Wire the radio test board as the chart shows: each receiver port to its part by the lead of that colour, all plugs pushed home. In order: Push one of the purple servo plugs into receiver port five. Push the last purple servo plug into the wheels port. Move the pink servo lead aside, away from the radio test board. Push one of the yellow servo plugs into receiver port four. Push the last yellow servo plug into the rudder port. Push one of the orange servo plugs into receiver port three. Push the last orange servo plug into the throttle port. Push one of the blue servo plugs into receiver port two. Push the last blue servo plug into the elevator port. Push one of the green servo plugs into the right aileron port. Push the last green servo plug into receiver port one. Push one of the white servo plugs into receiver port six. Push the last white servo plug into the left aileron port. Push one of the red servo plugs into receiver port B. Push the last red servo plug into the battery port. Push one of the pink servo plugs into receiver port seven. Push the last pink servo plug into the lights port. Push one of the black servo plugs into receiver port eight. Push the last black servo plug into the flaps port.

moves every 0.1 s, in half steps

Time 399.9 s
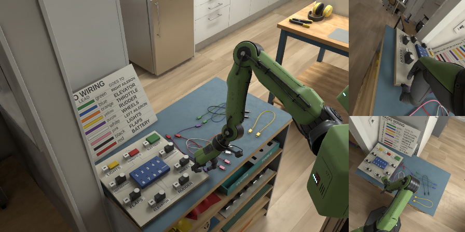C541 R520761459496600507403497476010t518529607i518564608m506543568r490541560e561652500

R500496500498500502500m500500505r500499505
R500488500499500506500m500500503
R500478500500500510500r500500502
R500470502501502516500m500500501
R500462502502502520500
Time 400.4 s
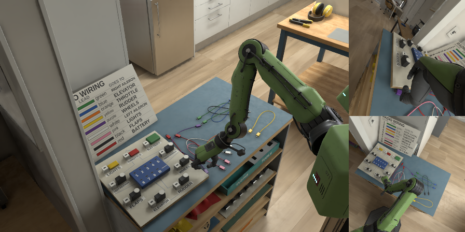C541 R519756460487599507403489477011t518528607i518565608m506543573r490540566e566654504

R500458502500500522500
R498466500500498518500
hold
hold
hold
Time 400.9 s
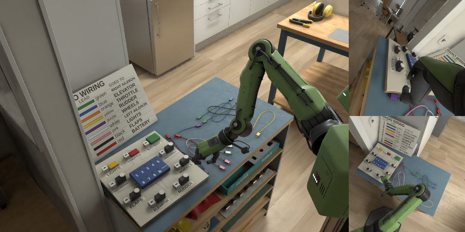C541 R519751460478597507405480476011t518528607i518565608m506543574r490540566e577659512

R500500498
Rt503502501i500503502m500501502
Rt523513502i498522509m499502517r500499507
Rt541531495i501550507m497526544r498508534
Rt543548482i507566491m497577545r495550553
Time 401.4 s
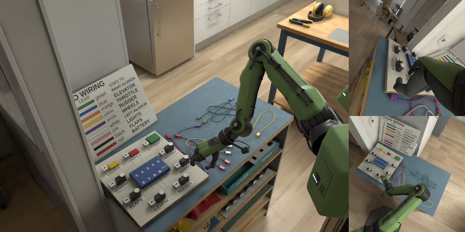C541 R519751460478597507405480476012t541540609i516589617m505546595r490539577e577660512

Rt523555470i507550484m499606509r492594531
Rt498548470i508525486r492594496
Ri505509492r498557477
Rt494510493i503502498m501507494
Rt495498504i502494506m500477515r502495504
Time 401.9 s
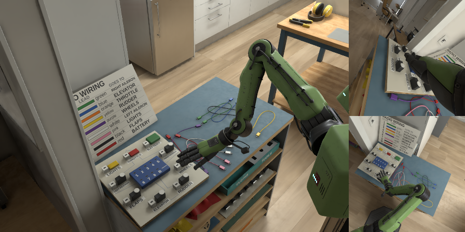C541 R519751460478597507405480476029t559602575i526640600m504651605r482643599e577659512

Rt493489513i502486512m500419517r503451522
Rt484483517i502475518m501393478r506406501
Rt479482513i502481513m501420442r507408454
Rt483487507r506446442
Rt490494502i500492504
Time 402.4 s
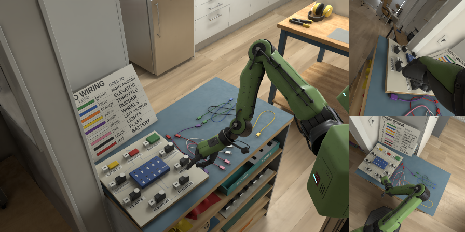C541 R519751460478597507405480476000t535581594i529615619m505540568r490537567e577660512

Rt496497501m500501493
Rt499497502r500501494
R502496502499500504500t500498501i500499500
R509490502496502513500t500499500
R514490499489508514500
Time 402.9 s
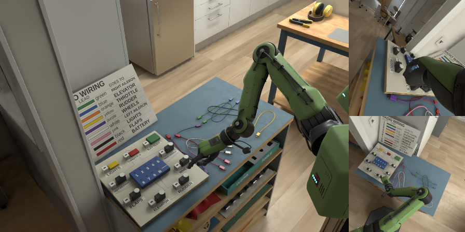C541 R519749460472596506406474477000t533578595i529610621m505541564r490538559e583665516

R516494497480516510500
R513500491473520505500
R510504488470522502500
R508504488470522502500
R508504490469522500500
